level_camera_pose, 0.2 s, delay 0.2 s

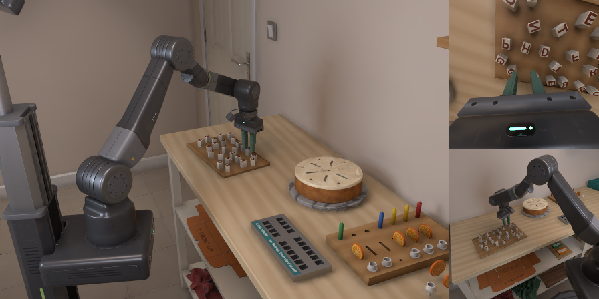R 64 741 1617, 0 100 0, -69 0 72, 27. Base. Camera 802, -2 42 91, 100 4 0
R516685654500600500431500572027 B500500500

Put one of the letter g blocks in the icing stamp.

R517685652500600500431500573027
